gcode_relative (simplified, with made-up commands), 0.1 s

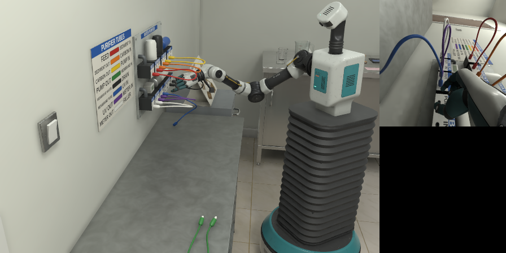R 663 -455 1033, 77 -43 -47, 58 77 26, 17, tips 15 24 124, 15 69 126, 7 43 74, -10 41 66, -21 39 59. Base. Camera 1438 1318 1668, -40 -82 -40, -90 44 0

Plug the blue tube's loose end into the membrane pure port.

G91 G1 X0.0 Y0.0 Z0.0 A0.0 B0.0 C0.0 S17.1
